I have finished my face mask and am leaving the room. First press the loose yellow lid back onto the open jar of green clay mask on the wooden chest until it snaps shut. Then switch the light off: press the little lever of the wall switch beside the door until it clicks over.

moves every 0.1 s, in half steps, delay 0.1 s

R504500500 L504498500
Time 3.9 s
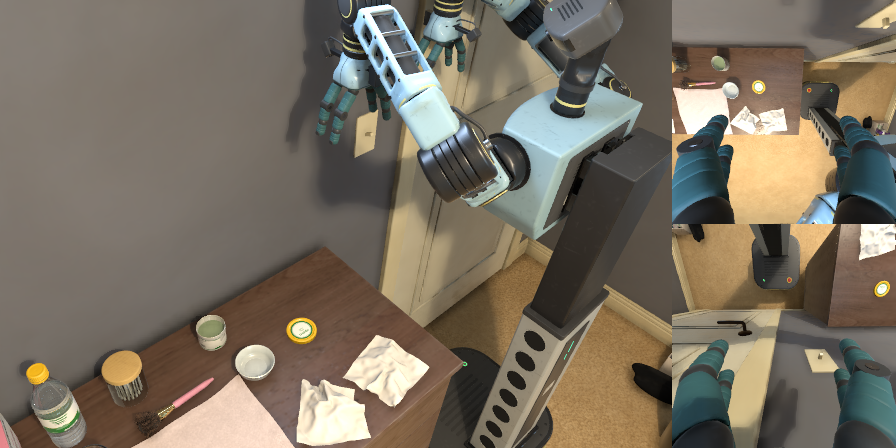C542 R562645543500600500425500434112t519434631i519566631m481566631r481434631e620625581 L514638474500600500575500566112t519566631i519434631m481434631r481566631e549619417

L502500500500498500500
L496506498500492502500
R504498500 L484516497503478506500
L467528495505462512500
L449542493509444515500
L433556488512430519500
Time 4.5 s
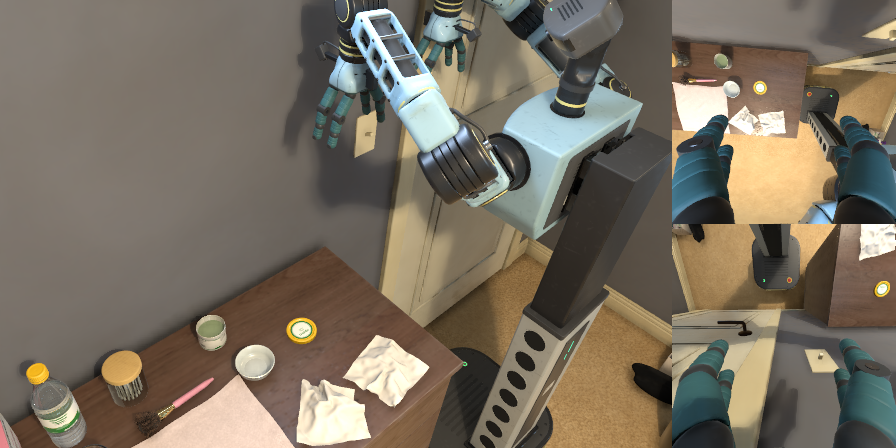C542 R562645543500600500425500434112t519434631i519566631m481566631r481434631e620625581 L510641474497600501565501576112t519566631i519434631m481434631r481566631e549620415

L418572481516416523500
L405586477521404528500e511532471
L399600471527394530500e513540467
L397610469535390531500e515546464
L403620471545390532500e517552462
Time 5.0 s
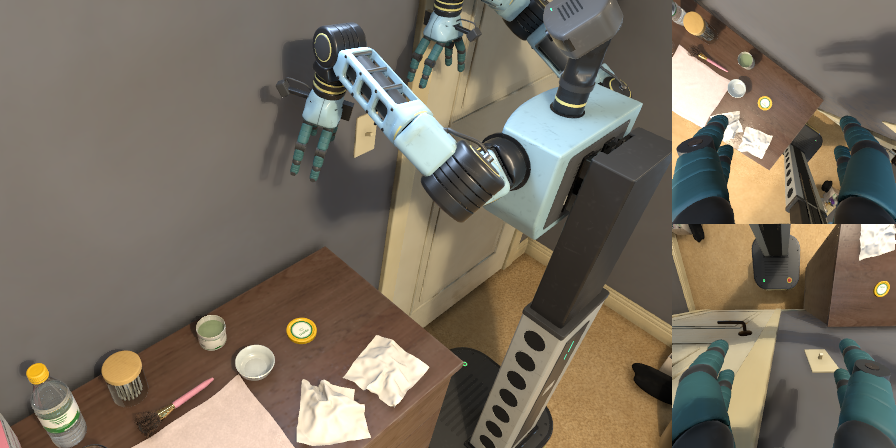C542 R562645543500600500425500434112t519434631i519566631m481566631r481434631e620625581 L488660469476597507500493600112t519566631i519434631m481434631r481566631e551626410

L412630478555392531500e519558462
L429636494565398526500e519564462
L451638517576406521500e517570464
L480636540587414510500e515574468
L501628538588412498500e516568472
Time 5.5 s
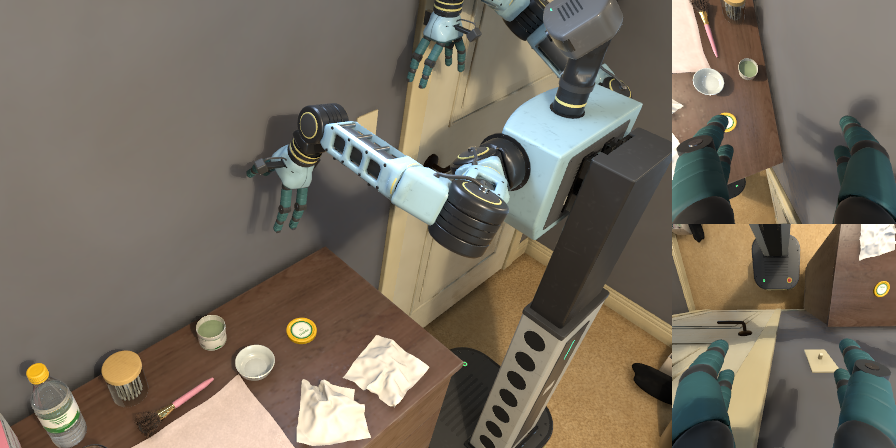C542 R562645543500600500425500434112t519434631i519566631m481566631r481434631e620625581 L473687468450584522441449563112t519566631i519434631m481434631r481566631e555639403

L517620508579404481500e514556481
L524612474567394468500e515540487
L527608449557390461500e515530489
L531604439550388459500e513524491
L533598441547390462500e509522493
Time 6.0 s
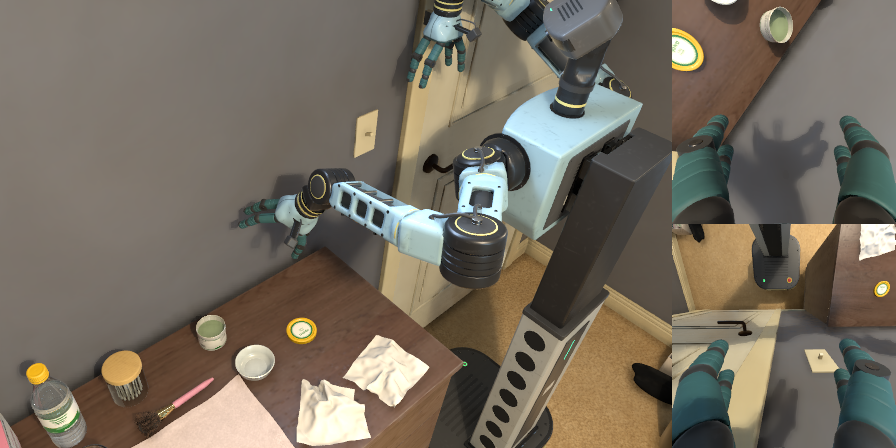C542 R562645543500600500425500434112t519434631i519566631m481566631r481434631e620625581 L476709466447581524415448489112t519566631i519434631m481434631r481566631e558648399

L537592444543394466500e511522493
L538586450539400470500e511522493
L540578456536406475500e510520495
L541570462532414477500e506518497
L539560468528422481500e506518497
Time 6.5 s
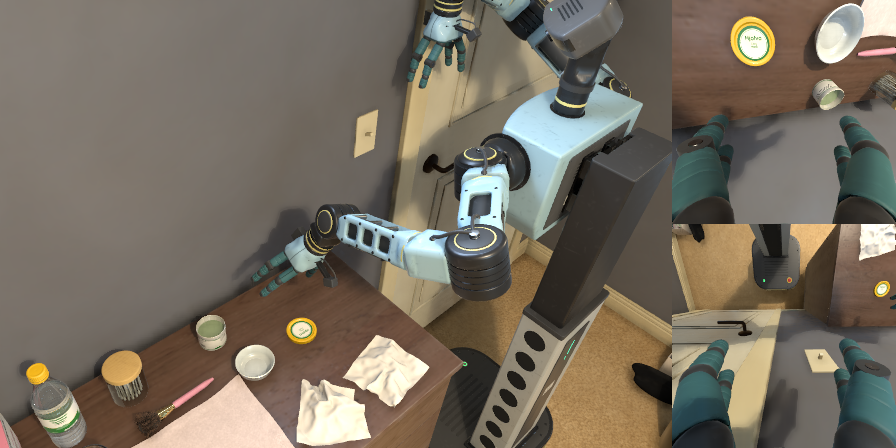C542 R562645543500600500425500434112t519434631i519566631m481566631r481434631e620625581 L483729454453587512445481419112t519566631i519434631m481434631r481566631e561652398

L536552475525432484500e504516498
L532544481521444488500e508512495
L529534485517456490500e506506497
L521524490511466493500
L515516493508478495500
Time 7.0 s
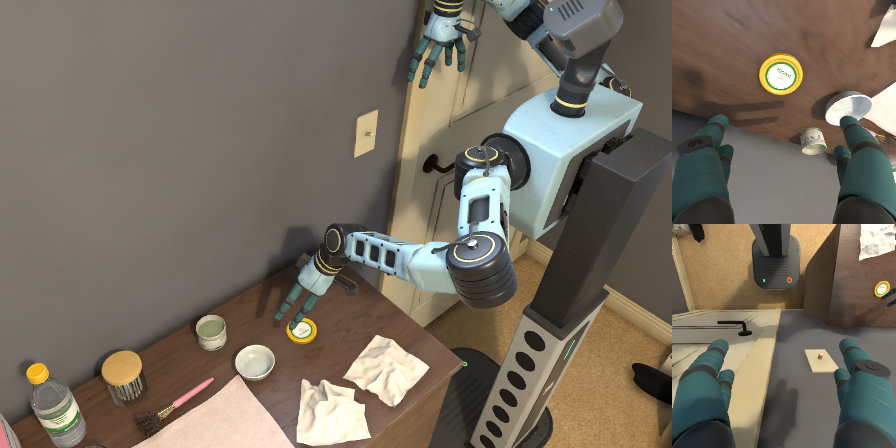C542 R562645543500600500425500434112t519434631i519566631m481566631r481434631e620625581 L489737450456590508477497403112t519566631i519434631m481434631r481566631e562654397

hold
hold
hold
hold
hold
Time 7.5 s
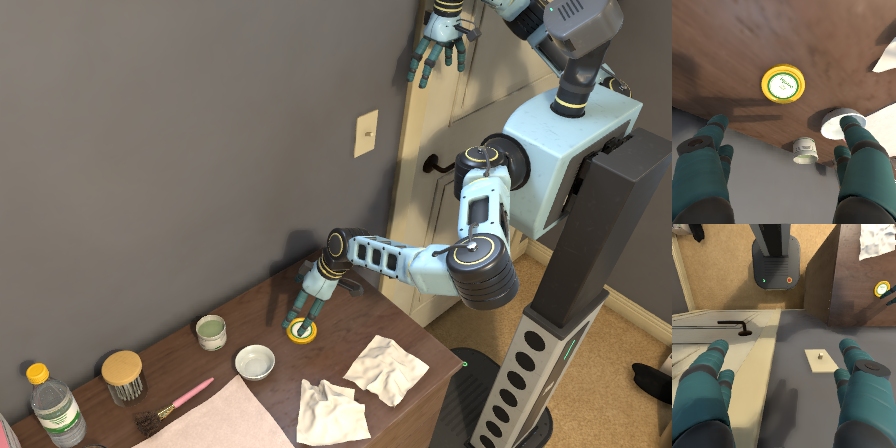C542 R562645543500600500425500434112t519434631i519566631m481566631r481434631e620625581 L490739449457590507485500401112t519566631i519434631m481434631r481566631e562655397

hold
L504496500
L506496499
hold
hold
hold
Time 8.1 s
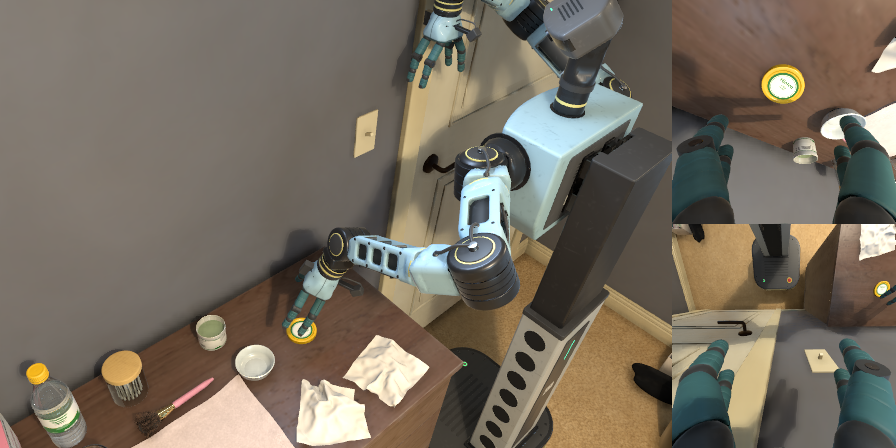C542 R562645543500600500425500434112t519434631i519566631m481566631r481434631e620625581 L491739449457590507484500401112t519566631i519434631m481434631r481566631e563655397

L498514500t500495500i500505500m500505500r500495500
L494534503t500488500i500512500m500512500r500488500
L488558503t500488500i500512500m500512500r500488500
L484576503t500490500i500511500m500511500r500489500
L486580503t500498501i500504501m500504501r500496501
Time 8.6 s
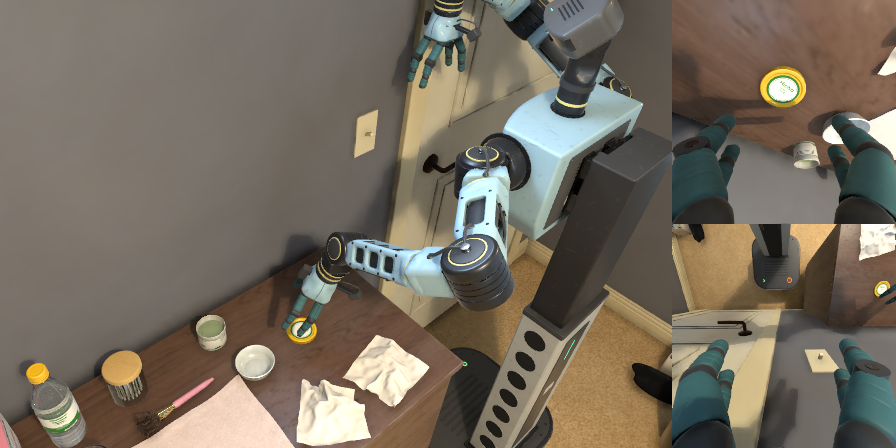C542 R562645543500600500425500434112t519434631i519566631m481566631r481434631e620625581 L489745450457590507484500401093t519554631i519445631m481445631r481555631e557658398

L492574501t500497500i500503500m500503500r500497500
L498554500500498500500i500503500m500503500r500497500
L502538500t500494500i500509501m500509501r500491501
L502526500t500500499i500501500m500501500r500499500
L502520500t500496500i500506500m500506500r500494500
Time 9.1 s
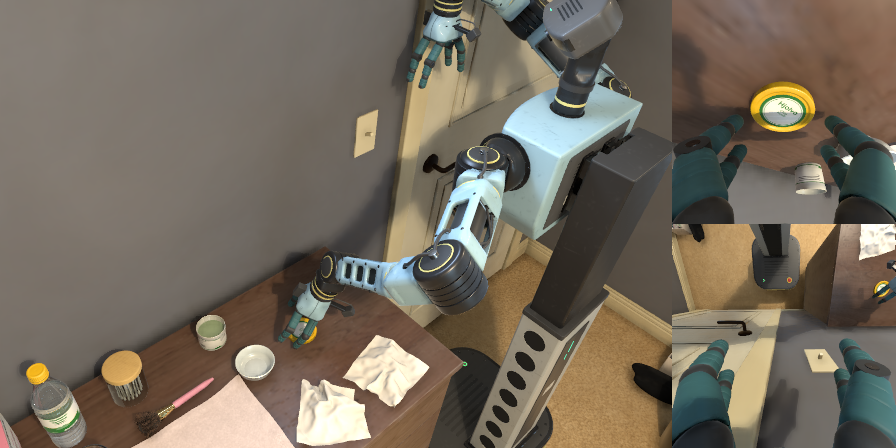C542 R562645543500600500425500434112t519434631i519566631m481566631r481434631e620625581 L487758450457590507485500401080t519548632i519453632m481453632r481547632e551662401

L502512500t500502500i500497499m500497499r500503499
hold
Lt500502500i500496499
hold
hold
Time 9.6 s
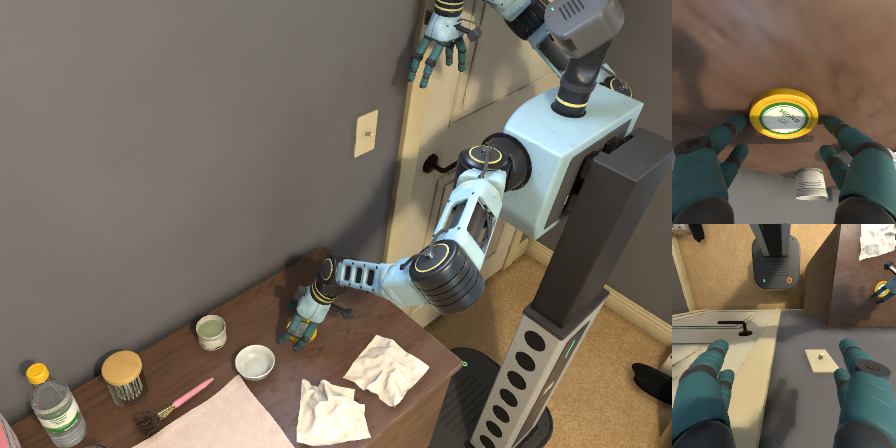C542 R563645544500600500425500434112t519434631i519566631m481566631r481434631e619625581 L487759450457590506485500401082t518549631i519451631m481450631r481550631e550663401

L502504498t501489500i500512500m500511500r500489500
L502502498
Lt501488500m500511500r500489500
Lt500497500i500502500m500500499r500500499
Lt500495500i500507500m500505499r500495499
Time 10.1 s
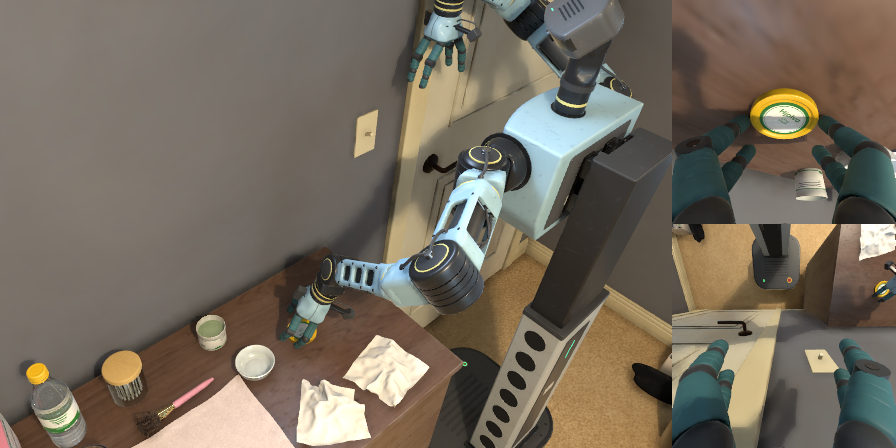C542 R563645543500600500425500434112t519434631i519566631m481566631r481434631e619625581 L487759450457590506485500401070t518543631i519457631m481460631r481540631e550662401

Lt500492500i500512500m500509499r500491499
hold
Lt500491500i500514500m500509500r500491500
Lt500490499i500514499m500506499r500494499
hold
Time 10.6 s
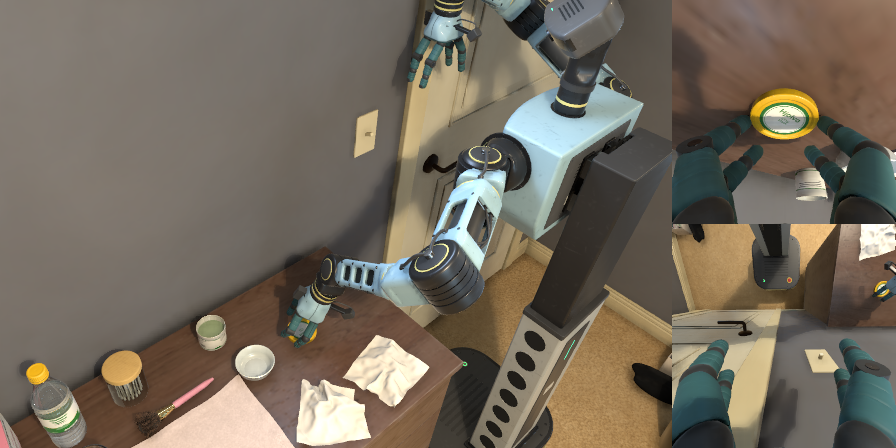C542 R563645543500600500425500434112t519434631i519566631m481566631r481434631e619625581 L487759450457590507485500401066t518541631i519459631m481471630r481529630e550663401

Lt501489500i500515499m500504500r500497500
hold
L502494498
L502478498
L502454500
L504428500
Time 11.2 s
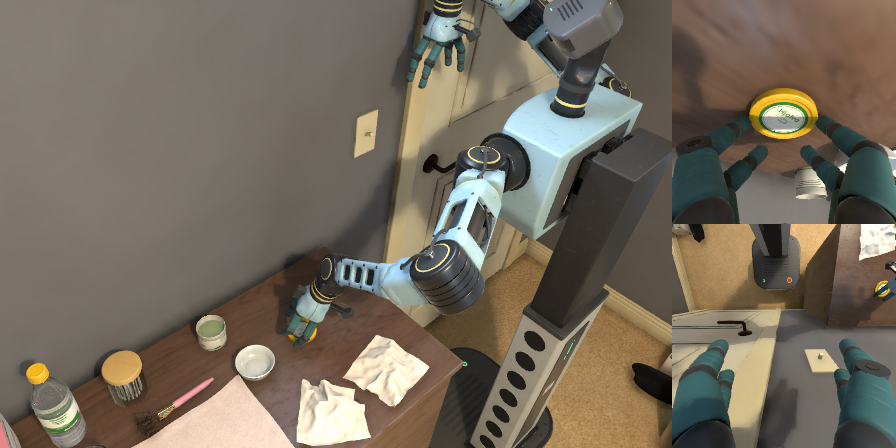C542 R562645543500600500425500434112t519434631i519566631m481566631r481434631e620625581 L487755450457590506485500401066t519540631i519458631m481475630r481526630e551661400

L498410500
L484398497
L455410492
L419436487500498500500
L388464486500496500500
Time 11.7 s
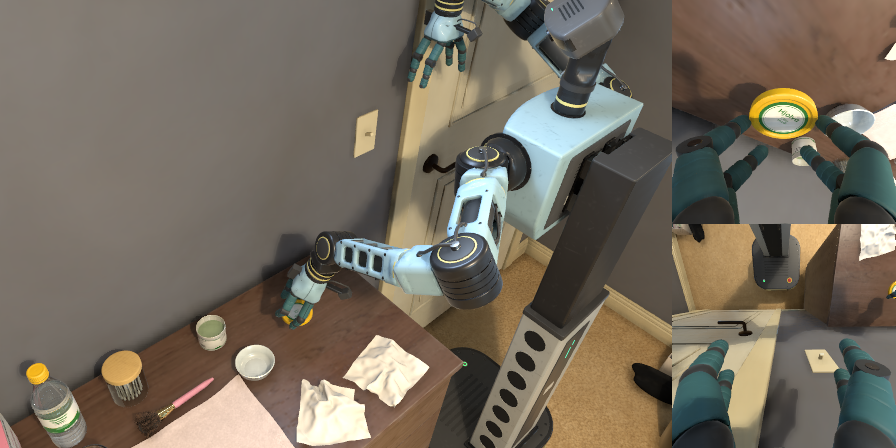C542 R563645543500600500425500434112t519434631i519566631m481566631r481434631e620625581 L478739448457590506486500401066t519540631i519458631m481475630r481526630e555656399

L372484484500494502500e426518529
L368494482500494502500e421522535
L368496482500494502500e418522544
L370498482
L376498483500494502500
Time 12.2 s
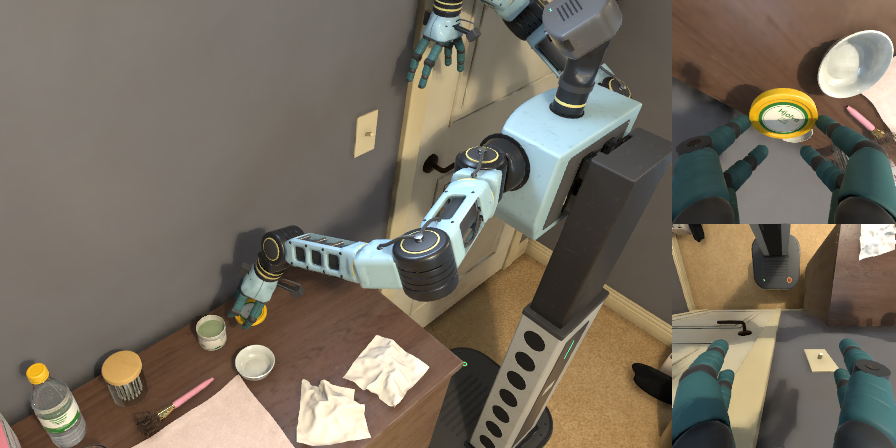C542 R562645543500600500425500434112t519434631i519566631m481566631r481434631e620625581 L451739445458591505489501401066t519540631i519458631m481475630r481526630e539660407

L392498486
L417498488498496504500
L445496491
hold
hold
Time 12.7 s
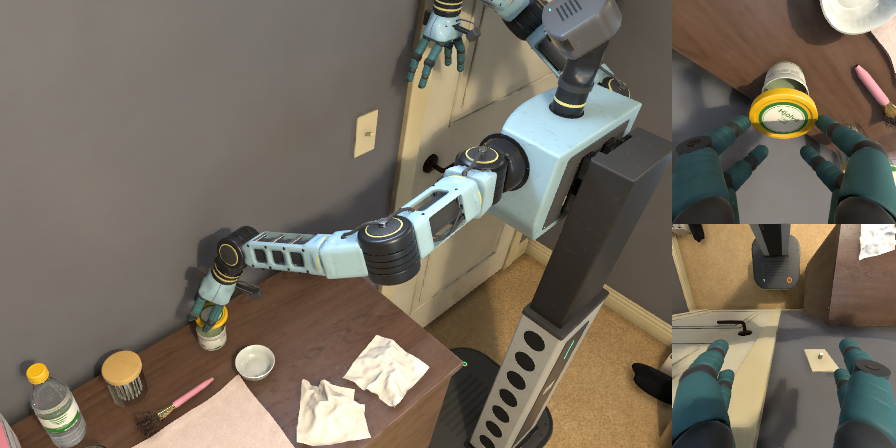C542 R562645543500600500425500434112t519434631i519566631m481566631r481434631e620625581 L437739443457590504491500400066t519540631i519458631m481475630r481526630e528661415

hold
L502498500
hold
L502502500
L504516502
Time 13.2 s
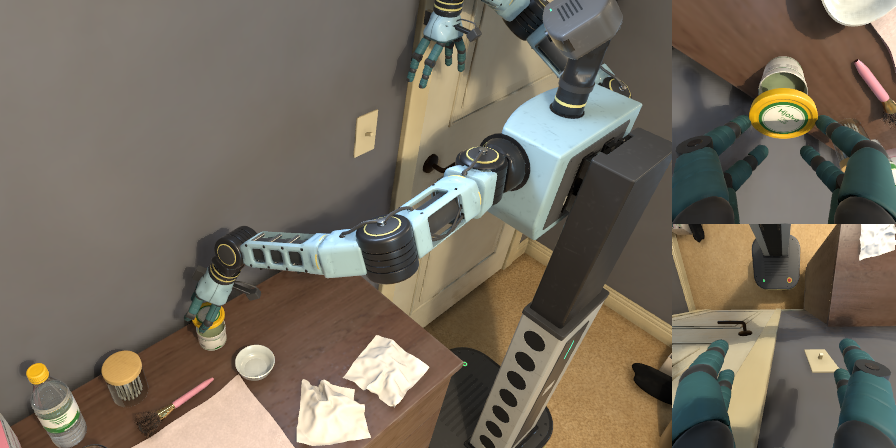C542 R562645543500600500425500434112t519434631i519566631m481566631r481434631e620625581 L437739442457590504491500400066t519540631i519458631m481475630r481526630e528661415

L504532502
L504542502t499491499i501515499
L504542500i501515499
L504532500i501515499
L504522500i501515499
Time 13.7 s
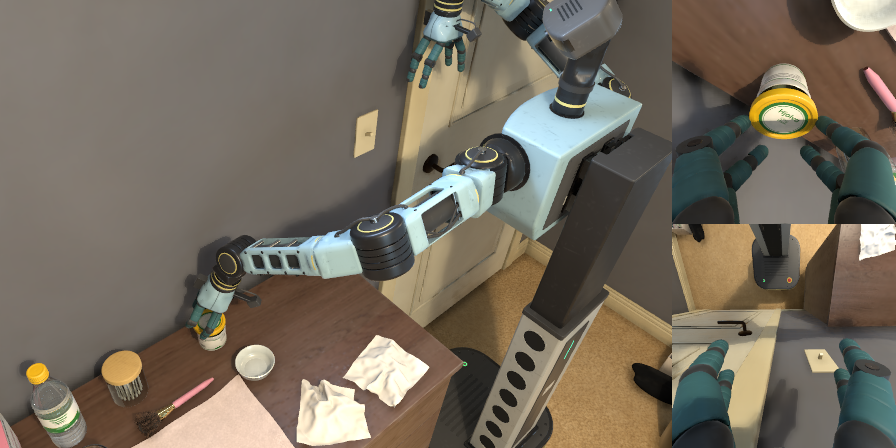C542 R562645543500600500425500434112t519434631i519566631m481566631r481434631e620625581 L437747443457590504491500400066t518540631i519458631m481475630r481526630e526662417

L504514500i501515499
L504512502i501515499
Li501515499
Li501515499
Li501515499
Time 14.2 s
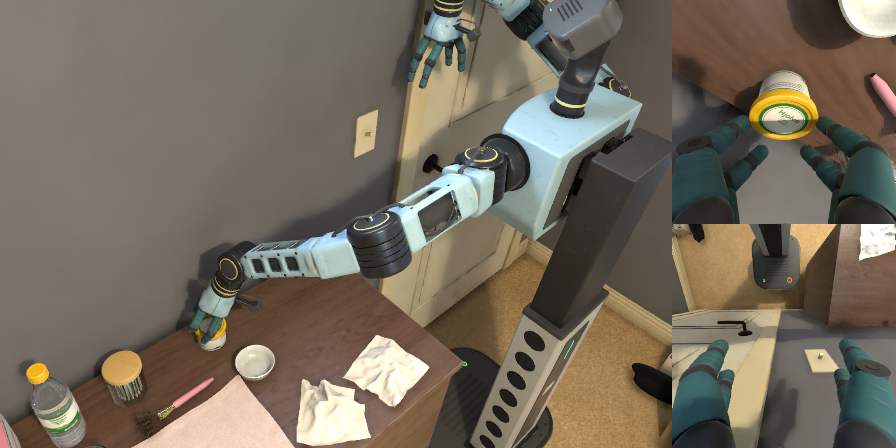C542 R563645543500600500425500434112t519434631i519566631m481566631r481434631e620625581 L437748443456590504491500400066t518540631i519458631m481475630r481526630e525662418

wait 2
Lt500495500i501508500
Lt500500501i500501500
Lt500502500i500498500m500498500r500502500
Lt500504500i500496500m500495500r500505500
Lt500510499i500489500m500483500r500517500
Lt500510500m500479501r500520501
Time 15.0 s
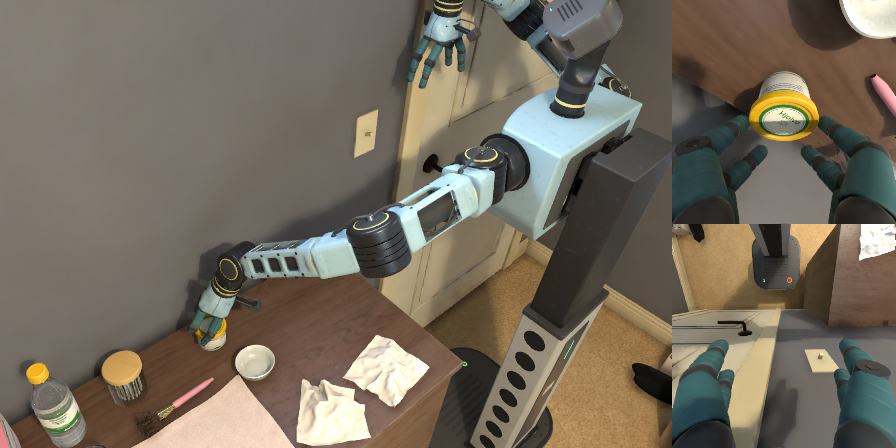C542 R562645543500600500425500434112t519434631i519566631m481566631r481434631e620625581 L437749443457590504491500400076t518546631i519454631m481469631r481532631e525662419

Lt501504500i500496500
Lt501498500i500502500r500509500
L504490500
L504476500
L508468497500500496500
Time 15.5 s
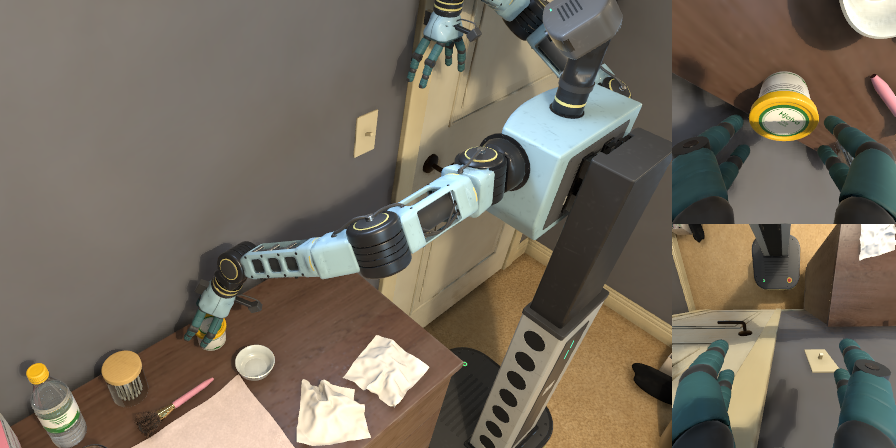C542 R562645543500600500425500434112t519434631i519566631m481566631r481434631e620625581 L437748443456590504491500400081t519548631i519451631m481453631r481547631e525662418

L514466495499500492500i500501500
L520470496499500488500
L522480496499500488500
L518488498499500490500
hold
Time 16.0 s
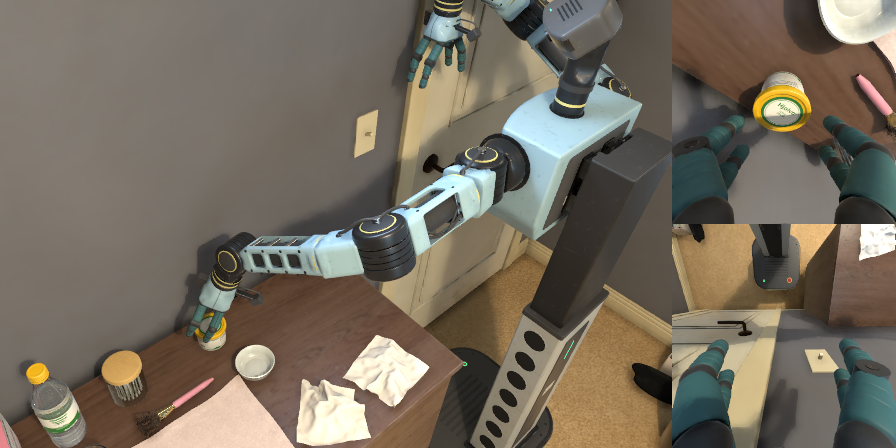C542 R562645543500600500425500434112t519434631i519566631m481566631r481434631e620625581 L440743442463593503491500400081t519548631i519451631m481452631r481548631e527661416

L506496499
hold
hold
Lt500499501
Lt500491504i500504503m500504503r500496503
Lt500468506i500516507m500516507r500487506
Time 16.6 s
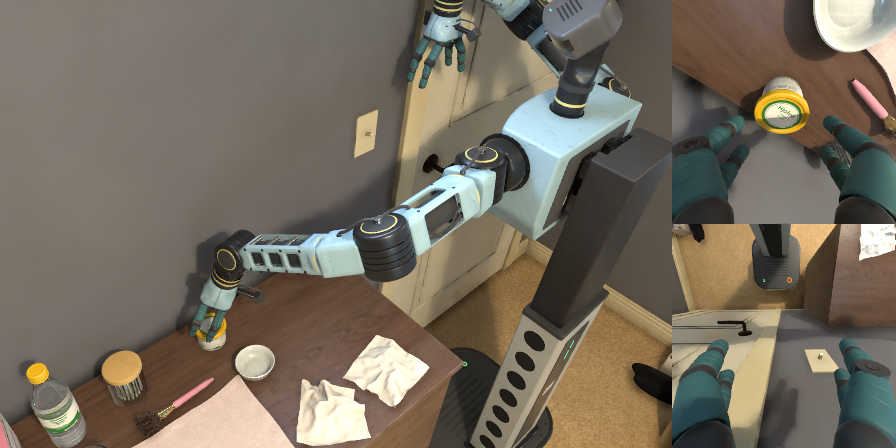C542 R562645543500600500425500434112t519434631i519566631m481566631r481434631e620625581 L440743442464593503491500400080t519548631i519452631m481452631r481548631e527661416

Lt500447501i500530509m500528508r500471509
Lt500434488i500533506m500533505r500468506
Lt500447482i500522503m500524502r500477503
Lt500468483i500511500r500488500
Lt500483490i500509499m500503500
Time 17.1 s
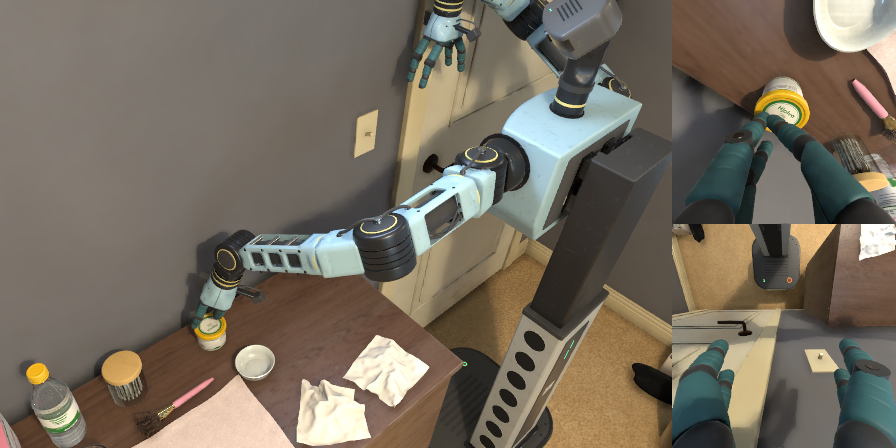C542 R562645543500600500425500434112t519434631i519566631m481566631r481434631e620625581 L440743442464593503491500400000t519482630i519471641m481486640r481516640e527661416

Lt498493494i500517497m500501498r500496498
Lt492502499i500518490m500501490r500495491
Lt486513501i500516476m500504477r500497477
Lt486514501i500513471m500501470r500501468
Lt491513501i500508474m500498477r500503474
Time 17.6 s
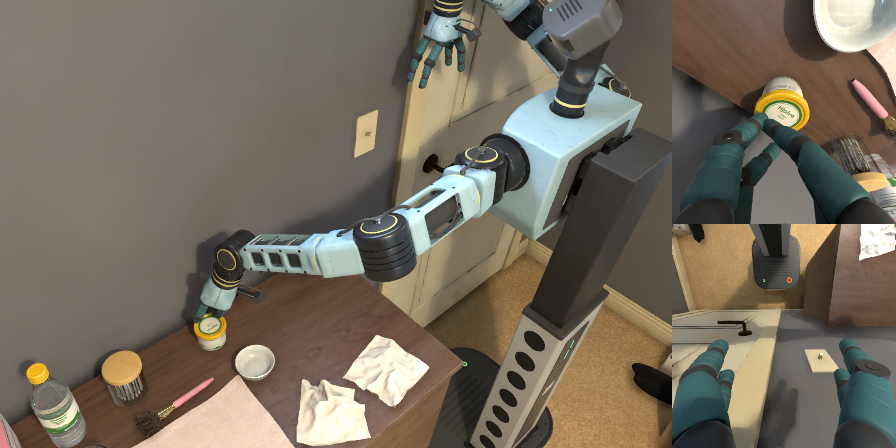C542 R562645543500600500425500434112t519434631i519566631m481566631r481434631e620625581 L440743442464593503491500400000t509489630i519480631m481491627r481509627e527661416

Lt495509501i500505482m500496487
Li500499493
Lt498501500i500498497m500497497r500501497
Lt499500500i500499497m500499497
L504506500m500500497
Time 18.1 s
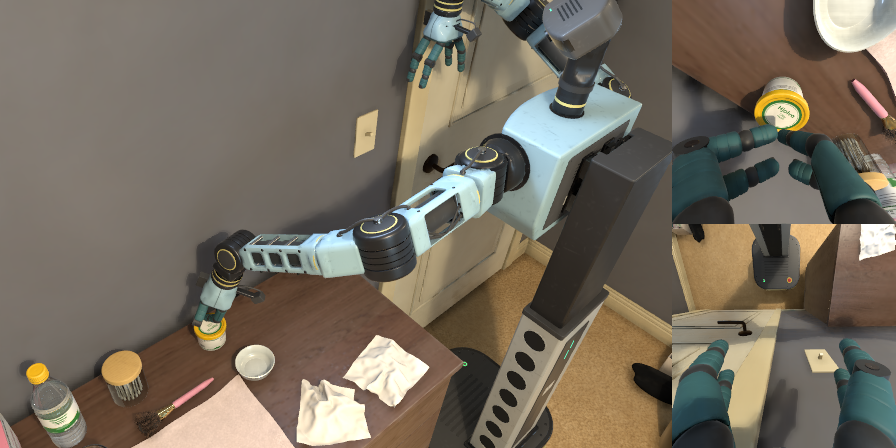C542 R562645543500600500425500434112t519434631i519566631m481566631r481434631e620625581 L440743442464593503491500400000t502500632i519486609m481487608r481512606e527661416

L504514500t499500500i500501497
L504520500t499500501i500501498
L502522500i500501499
L504520500
L504514500
